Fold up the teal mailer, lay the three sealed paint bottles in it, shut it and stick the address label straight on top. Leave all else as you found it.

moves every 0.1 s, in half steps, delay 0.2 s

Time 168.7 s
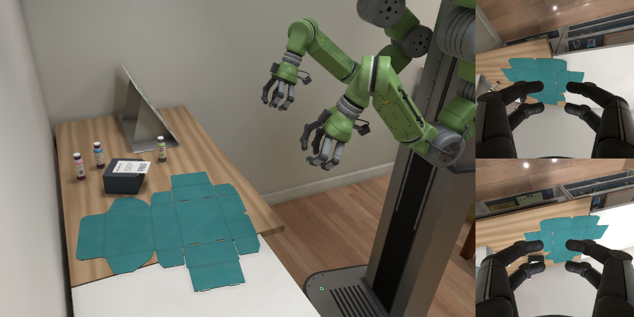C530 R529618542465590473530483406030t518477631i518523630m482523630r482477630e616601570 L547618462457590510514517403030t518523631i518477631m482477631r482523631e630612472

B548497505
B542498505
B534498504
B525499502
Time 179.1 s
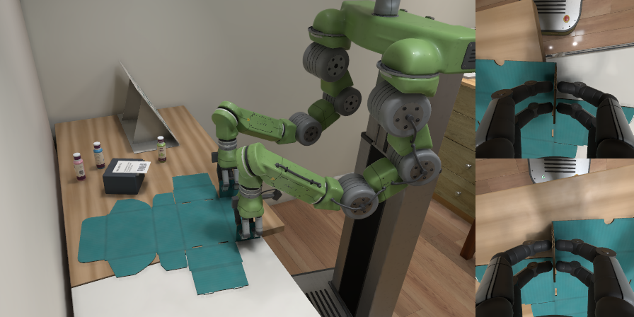C530 R498682520503599490525490404005t518488631i518509631m482509631r482488631e563642557 L512682466498599510525511404005t518511631i518489630m482490631r482511631e585648465

Rt500494500i500509500r500493499
Lt500503500
Rt500499499 Lt500501499
Rt500500499 Lt500500499
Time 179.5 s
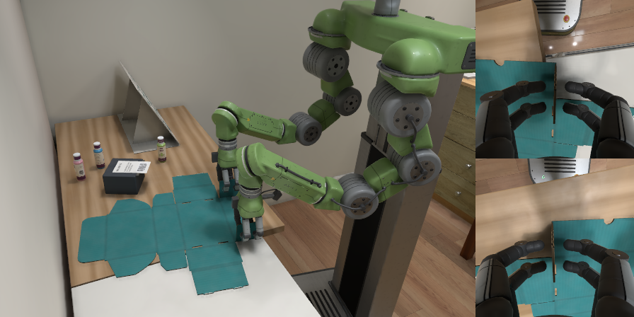C530 R498682520503599490525490404028t518478632i518521631m482521631r482478631e563642557 L512682466497599510525511404028t518522632i518479631m482479631r482521631e585648465

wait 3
R502494500 L502494500
R500472500 L500470500
R494450499 L494450499
R471454491 L470456493
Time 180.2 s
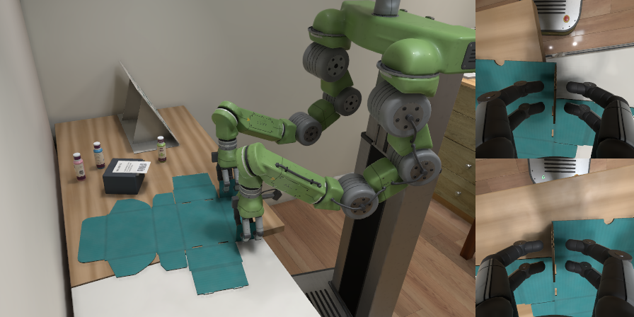C530 R498681520503599490525490404030t518477630i518523631m482523631r482477630e562641557 L512681466498599510525511404030t518523631i518477631m482477631r482523631e584646465

R443474483 L441474487
R416492476e426478471 L416490478
R400502477 L402502471
R397508489496500502500 L403510459502500502500
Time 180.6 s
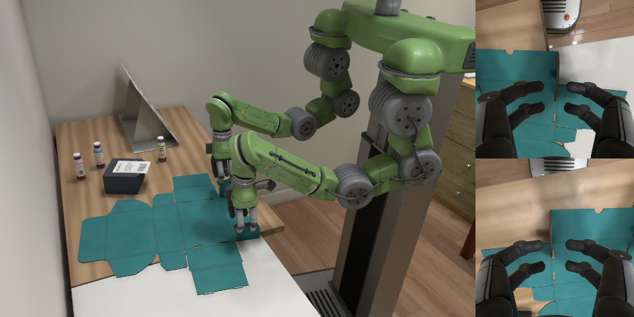C530 R491673518503599490525490404030t518477630i518523631m482523631r482477630e555636554 L505673465498599510525510404030t518523631i518477631m482477631r482523631e577640465

R397512505494500501500 L412512448506500505500
R400516517492502501500 L421514439508500505500
R402516521492502501500 L424516433506500505500
R408516522492500501500 L429516436506500505500
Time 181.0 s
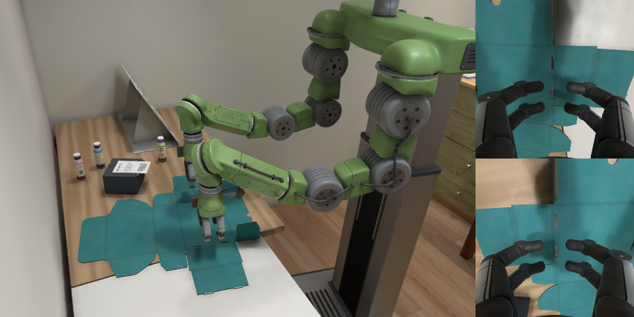C530 R469675516504599489525488404030t518477630i518523631m482523631r482477630e536633548 L484675456498599513525513404030t518523631i518477631m482477631r482523631e557639460

R416514519492500501500 L437514442506500505500
R443510513 L457510460504498504500
R471504509 L480504478502498504500
R493500505498500502500 L497500492
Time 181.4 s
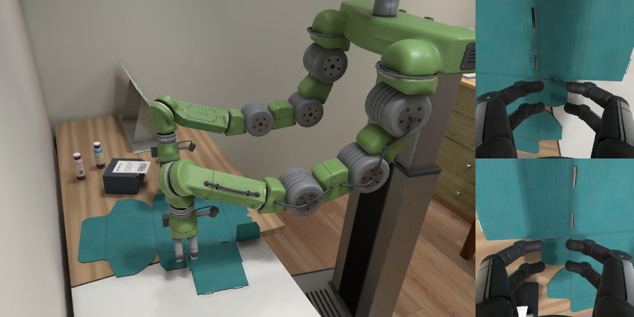C530 R448679519506598483525482405030t518477630i518523631m482523631r482477630e519629548 L468679443497598518524518405030t518523631i518477631m482477631r482523631e543636451

R502498502
hold
hold
hold
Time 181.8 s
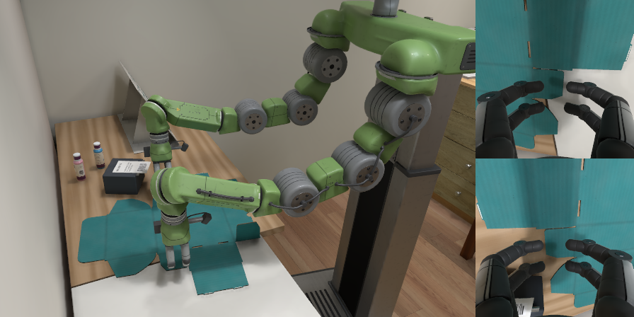C530 R444679521505598482525481405030t518477630i518523631m482523631r482477630e516628549 L465679440496598519525519405030t518523631i518477631m482477631r482523631e541635449

hold
R500528502 L500528502
R500554502 L500554502
R500548502 L500548502
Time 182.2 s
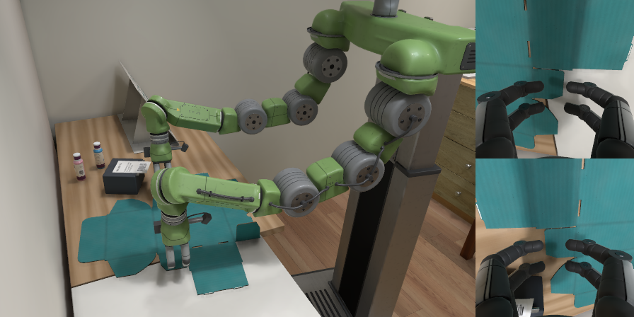C530 R444679520505598482525481405030t518477630i518523631m482523631r482477630e516628549 L465679440495598518525519405030t518523631i518477631m482477631r482523631e541635449

R500526502 L502526500
R502516500 L504516500
R504514500 L504514502
R505508494 L501508508
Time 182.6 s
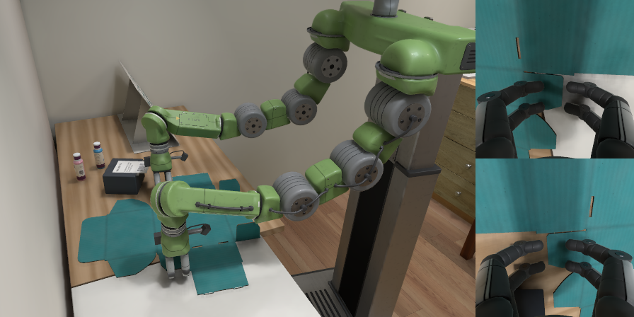C530 R443689521505598482525481405030t518477630i518523631m482523631r482477630e516632549 L465689440496598518525519405030t518523631i518477631m482477631r482523631e542639450

R505502486 L499504514
R506502482r500500501 L496504518r500501500
R506500482 L496500518
R507482485r500500501 L498484518
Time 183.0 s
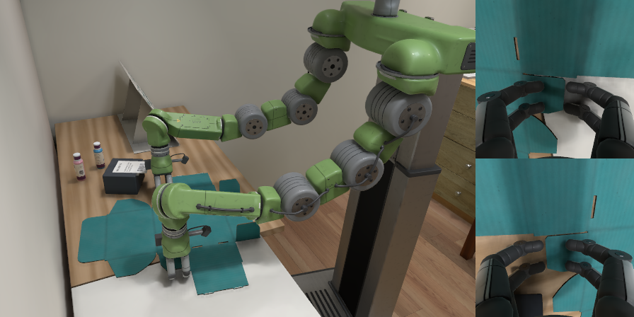C530 R444691519505598482525481405030t518477630i518523631m482523631r482477630e516633548 L464691441495598518525519405030t518523630i518477631m482477631r482522630e541639450

R508466483498500500500t500502500r500502500 L498466518t500497500
R508454479496500500500t500505499 L496452522504500502500t500494499r500495499
R512452473494500499500t500507498r500506498 L497452530506502503500t500502500i500503499m500503499r500495498
R515458467492500497500t500501499i500494498m500494498r500510496 L497458538510502501500t500496498i500510496m500511495r500487494
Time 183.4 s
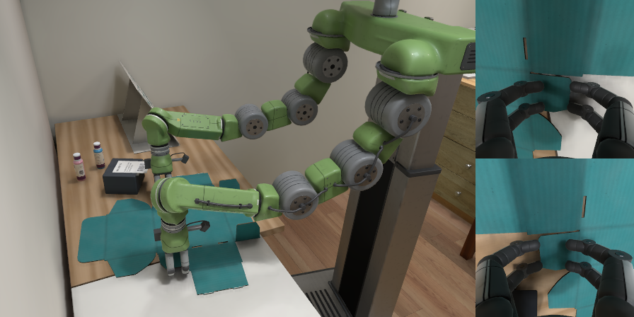C530 R444687517504598482524481405036t519472632i518523631m482523631r482472632e516632547 L464687443495598518525518405036t518529632i518477631m482477631r482528632e541638451

R515468461490498495500t500500499m500494497r500509496 L494468542512500501500t500500499i500506498m500506497r500491496
R516480455488498495500 L492478545512500501500i500503499
R516486453486500495500t500502499r500509498 L492486549512500501500t500498500m500499501r500491499
R516496451486500495500t500502500i500498499m500498500r500509499 L491494551514500503500t500495500i500501500r500495500
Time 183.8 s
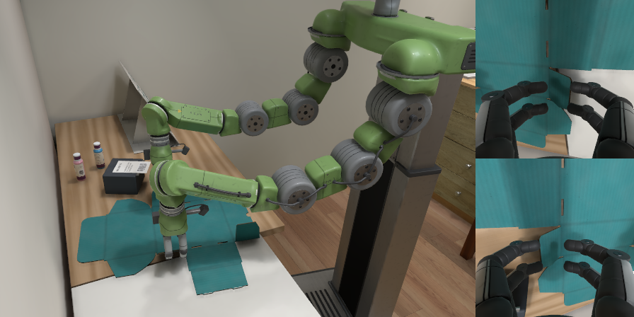C530 R446677512505597478525477406031t518473630i518519630m482520629r482474630e516628546 L462677449493597522525523406028t518528630i518483628m482484628r482526629e539635452

R516504453488500495500t500503500i500498498m500498499r500506499 L491504551514500503500t500495500i500501499m500501500r500495499
R516512455488500497500t500502501i500497498m500497499r500504500 L492514547512500501500t500496501i500502499m500502499
R516520457488500497500t500503501i500497499m500497499 L492522543512500503500t500498502
R513526463492500497500t500501502i500507503m500507503r500489506 L495530538510500503500i500499501m500499500r500504503
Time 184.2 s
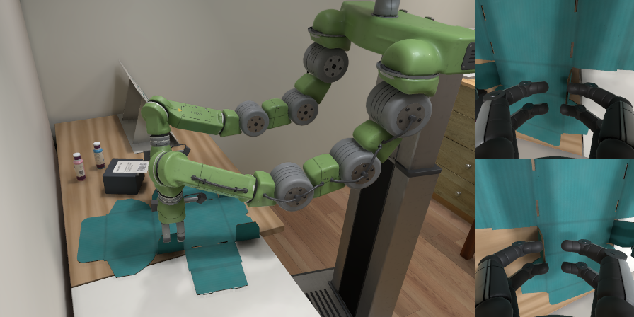C530 R448674502508595470524469408024t518477628i518517628m482517628r482484627e516628543 L460674459492595530524531408023t518523627i518484628m482484629r482515627e538634455

R511532469494500497500r500486506 L497534530t500502503i500493503m500493503r500510505
R508534479r500486506 L498534522504498502500t500502502i500492503m500492503r500512505
R507534487r500491503 L499534516r500511504
R507530493t500499500 L501530508t500501501r500508503
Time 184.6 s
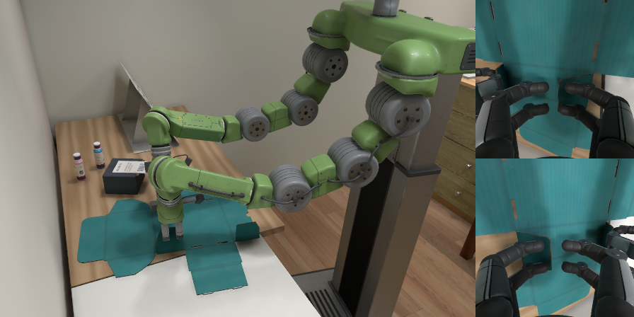C530 R451680493510593465523463410026t518478630i518520630m482520630r482479630e517632541 L458680467491593535523536410022t518521629i518483629m482483628r482516628e538637457

R504524496 L502524504500500500500
R502520498r500499500 L502520504
R502512498r500499500
R502488502i500501500r500500501 L502486500m500499500r500502502
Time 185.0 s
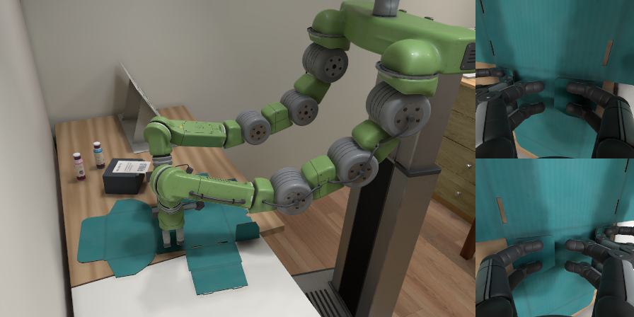C530 R451687491510593464523462410030t518477630i518522630m482522630r482473631e518634541 L457687469490593537524538410029t518523631i518478631m482478631r482526631e539640458

R501458506m500501500r500501501 L503458494r500501502
R497438516502500500500 L506438482498500500500m500499500
R498438528504500500500r500503500 L512436473496500500500r500498500
R500446540506500501500r500503499 L521446466496500498500r500497499
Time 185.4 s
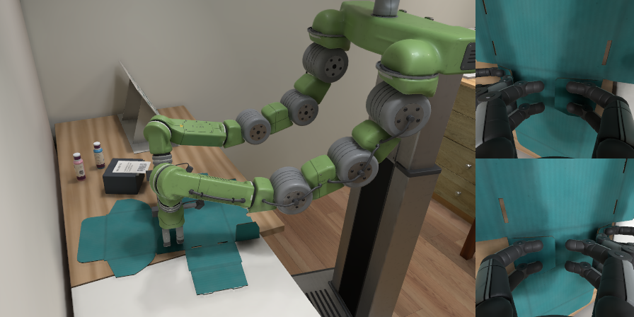C530 R451683492509593464523462410030t518477630i518523630m482523631r482473632e518633541 L457683469490593536524538410030t518523631i518477631m482477631r482527632e539639457

R505458553 L530458458496502498500r500497498
R516474568502500500500r500502499 L547474450
R527488581 L563488443498500498500r500498499
R534496589 L574496440
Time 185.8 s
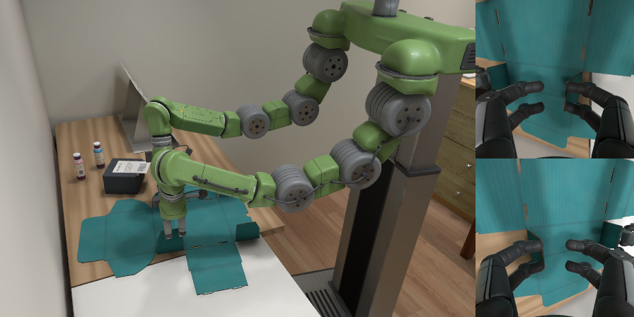C530 R451671502508594466523465409031t518477630i518523630m482523631r482476631e519630546 L462671460491594534523535409030t518523631i518477631m482477631r482524631e541636453

R536500592502500500500 L574500438
R530508591506498501500 L570510436494500497500
R524518588510498501500 L564518431490500497500
R518528590514500501500 L561526429488502495500
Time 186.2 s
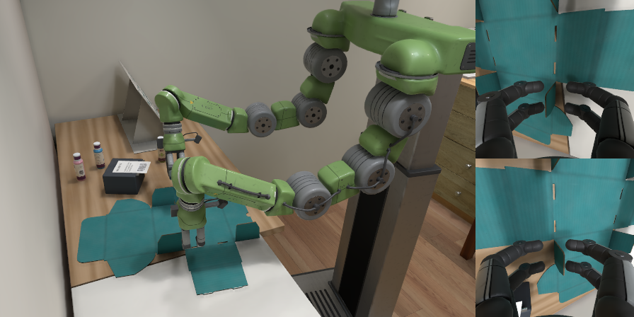C530 R458670521507594467524466409031t518477630i518523630m482523631r482477631e527633555 L477670447491594533524534409030t518523631i518477631m482477631r482523631e553639450

R514530590516500503500 L558530431486502495500
R515528584514500503500 L554528435484500495500
R514522571512500501500 L547522444486500495500
R510516549510500501500e511492509 L531516463492500497500
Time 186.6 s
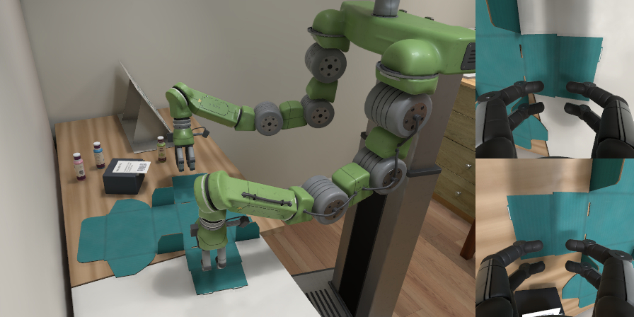C530 R461676541505597476524475406031t518477630i518523630m482523631r482477631e533635561 L490676431493597524524525406030t518523631i518477631m482477631r482523631e561640448

R506508527 L518510479494500497500
R503504510 L509504491
R502502504502500500500
hold
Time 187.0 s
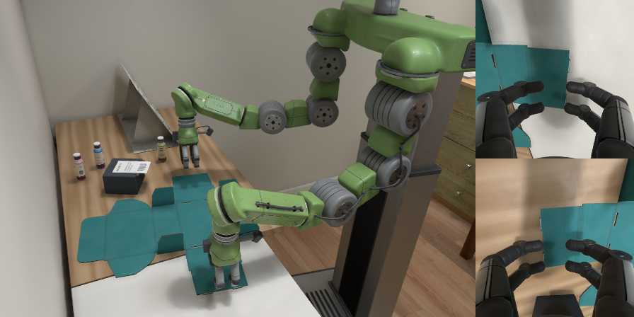C530 R463679550505598481525480405031t518477630i518523630m482523631r482477631e535634562 L496679424495598519525519405030t518523631i518477631m482477631r482523631e564641447

hold
hold
hold
R502528500e500500500 L500528500e502512500
R500554500e502498500 L500554500e504524502
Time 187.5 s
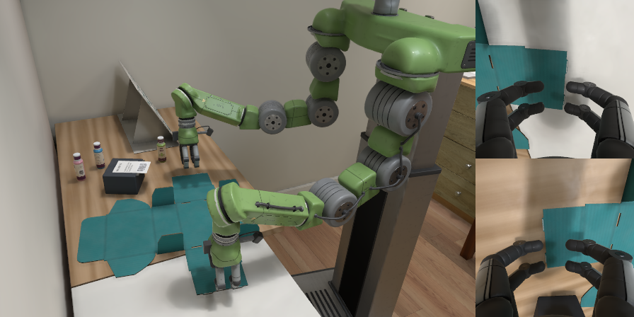C530 R463679550505598482525481405031t518477630i518523630m482523631r482477631e535634562 L496679424496598518525519405030t518523631i518477631m482477631r482523631e564640447

R500548498 L500548502
R500526498 L500526502500500502500
R502516500 L502518500
R504514500 L504516502
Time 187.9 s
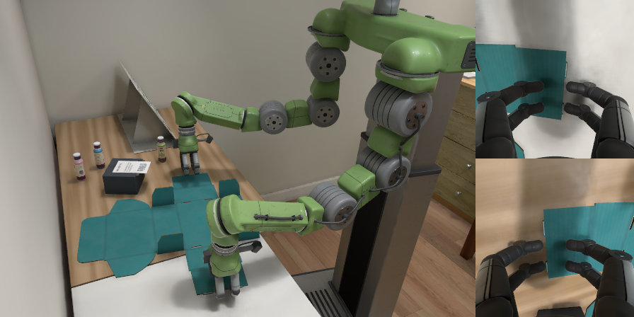C530 R462688550505598482525481405031t518477630i518523630m482523631r482477631e536635562 L496688424496598518525519405030t518523631i518477631m482477631r482523631e564644448

R505508494 L501508508
R505504486 L499504514
R505504484 L496504518
R505500484t500500501 L496500520
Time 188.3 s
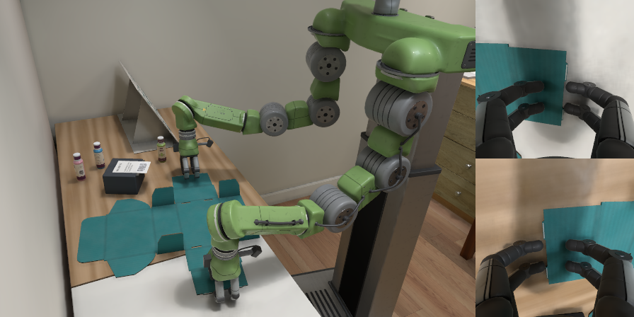C530 R463691550505598482525481405031t518477630i518523630m482523631r482477630e536636562 L495690424495598518525519405030t518523630i518477631m482477631r482523630e565646448

R508484483 L496484520
R508468483t500504500 L496468520
R508456481r500506498 L496456522t500493498r500494498
R510454475t500509497 L498454526t500491497r500492497
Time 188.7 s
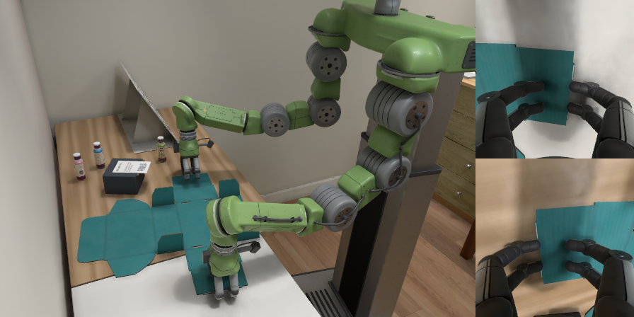C530 R463689547504598482525482405036t518472632i518523630m482523631r482472632e537636561 L495689426495598517525518405035t518528632i518477631m482477631r482528632e565646449

R513460469t500511497r500509497e493512489 L497460534t500489496r500490497e497468508
R513466467t500512496r500510497e495524493 L495466536t500488496r500489496e499468510
R508474483t500512496r500510497e497516494 L500472520t500488497r500489497e498470504
R502484504496500498500t500510497r500509498 L506482499t500489497r500491498
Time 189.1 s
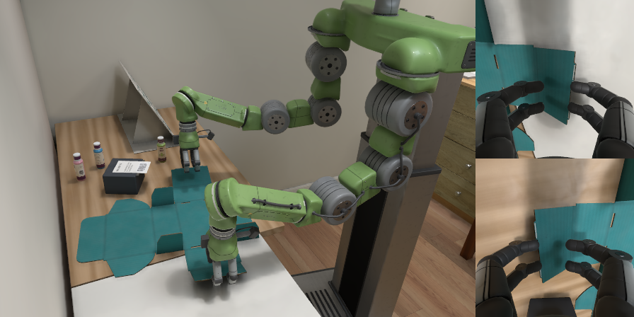C530 R464679545504598483525483405036t518471632i518523630m482523631r482472632e536634560 L494679429495598516525517405036t518529632i518477631m482477631r482528632e564640450

R493502530492500497500t500503500r500503500 L511504471508500501500t500497500r500497500
R492522543488500497500t500496502r500497501 L514522457514500503500t500504501r500503501e502498474
R492538541486500497500t500494502 L513538461516500505500t500506502r500505502e504506474
R495542532486500497500r500496501 L511544471514500505500
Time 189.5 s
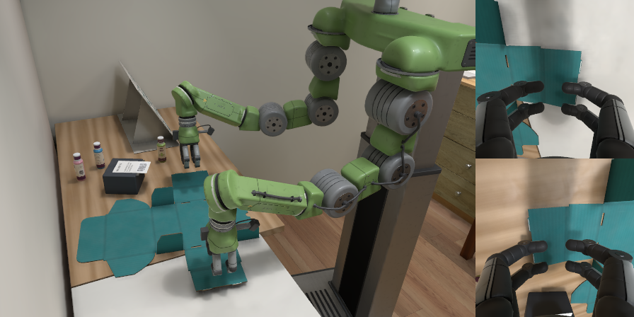C530 R464676545505598480525479405024t518483628i518523630m482523631r482482629e535635561 L494676429495598520524520405023t518517628i518477631m482477631r482518629e564636449

R498540518488500497500 L506540482512500503500
R499534506490500499500 L503534492508498503500
R502526500492500499500 L502524500506498503500
R502512500 L502512500
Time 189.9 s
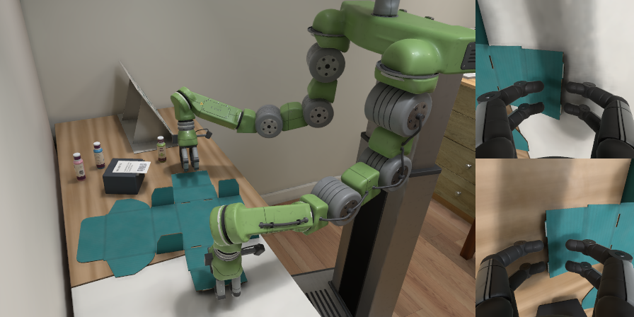C530 R462685552508595470524469408030t518477630i518523630m482523631r482478630e533640565 L496685422492595530523531408029t518522630i518477631m482477631r482522631e565638444

hold
hold
hold
R500492502512500503500 L502490502490500497500
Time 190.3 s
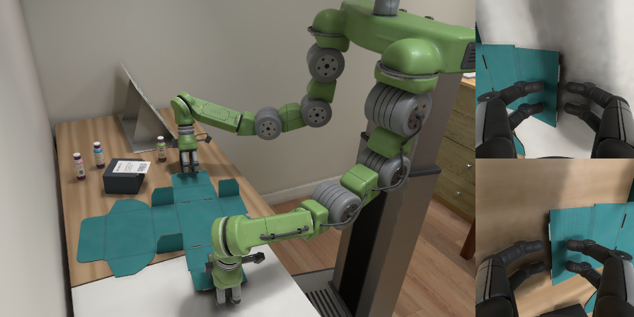C530 R462689552509594467524466409030t518477630i518523630m482523631r482478630e533642566 L496689422491594533524534409029t518522630i518477631m482477631r482523631e565640444

R500484500522500506500 L500484502478500494500
R503488492520500506500 L497488508478500494500
R505498488516502503500 L499500514484502497500
R503506492 L499508510
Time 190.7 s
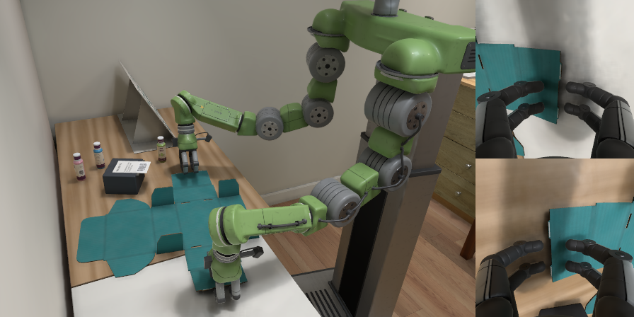C530 R462687552506597476525476406030t518477630i518523630m482523631r482478630e533641564 L496687422494597523525524406029t518522630i518477631m482477631r482523631e565639446

R502510496 L500512504498500500500
R505508492 L499508508
R505502486 L497502514
R507498485 L499500516
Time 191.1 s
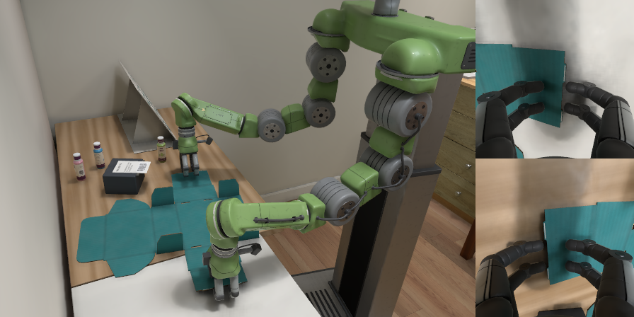C530 R462688550505598481524481405030t518477630i518523630m482523631r482478630e535642562 L495689424495598518525519405029t518522630i518477631m482477631r482523631e565640448

R507496485 L498496518
R508484483 L498482520t500499500
R508472481500498500500 L498468522
R508464479t500505499r500505499 L496464524t500495499r500494498
